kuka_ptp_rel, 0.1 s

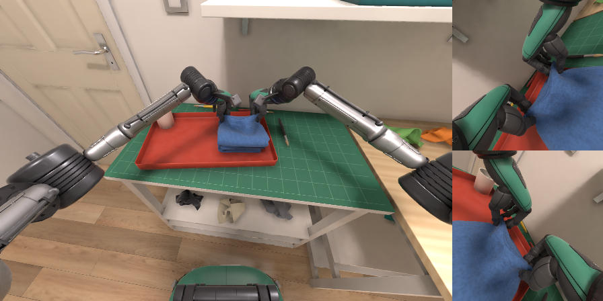R joints 72 38 -58 91 53 -60 14, 649 -111 103, 15 0 -99, 85 51 13, 5, tips 16 29 124, 23 51 126, 3 47 125, -13 47 122, -28 49 110. L joints 73 22 -59 85 42 -66 23, 646 9 101, 14 0 -99, -86 49 -12, 5, tips 17 -35 124, 22 -57 126, 8 -53 128, -13 -47 122, -28 -49 109. Torso joints 191. Base. Head 0 38. Camera 168 0 454, 66 0 -75, 0 -100 0

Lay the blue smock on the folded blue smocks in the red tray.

R: PTP_REL {A1 1.05, A2 -1.14, A3 -1.11, A4 -2.97, A5 2.05, A6 -0.23, A7 -1.21}
R: GRIP(0.0)
L: PTP_REL {A1 0.36, A2 -1.18, A3 0.10, A4 -3.03, A5 1.82, A6 -0.13, A7 -1.53}
L: GRIP(0.0)
